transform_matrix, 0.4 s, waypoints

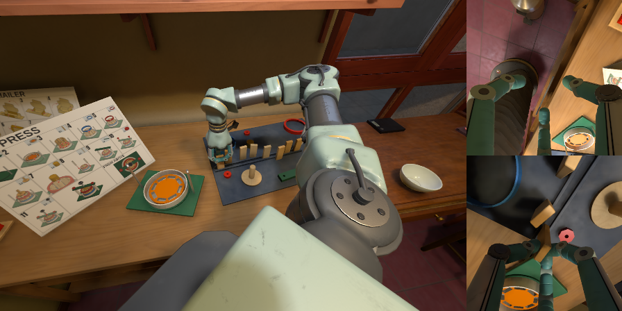R 425 -383 80, 0 1 -100, -86 52 0, 5, tips 0 -14 145, 5 7 142, -5 7 142. L 473 294 218, 0 0 -100, 98 18 0, 60, tips 0 38 147, 33 -19 147, -33 -19 146. Base. Head -49 46. Camera 78 -62 585, 45 -52 -72, -76 -65 0
right matrix: -0.516 -0.857 0.002 0.425 -0.857 0.516 0.006 -0.383 -0.006 0.001 -1.000 0.080; gripper: 0.005; thumb: 0.000 -0.014 0.145; index: 0.005 0.007 0.142; middle: -0.005 0.007 0.142
left matrix: -0.182 0.983 0.002 0.473 0.983 0.182 0.003 0.294 0.003 0.002 -1.000 0.218; gripper: 0.060; thumb: 0.000 0.038 0.147; index: 0.033 -0.019 0.147; middle: -0.033 -0.019 0.146
base: 0.000 0.000 0.000
head: -0.857 0.803

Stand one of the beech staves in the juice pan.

right matrix: -0.743 -0.669 -0.015 0.443 -0.669 0.743 -0.031 -0.346 0.032 -0.013 -0.999 0.119; gripper: 0.028; thumb: 0.000 0.016 0.125; index: -0.022 -0.013 0.115; middle: 0.022 -0.013 0.115
left matrix: -0.182 0.983 0.002 0.472 0.983 0.182 0.003 0.294 0.003 0.003 -1.000 0.218; thumb: 0.000 0.039 0.147
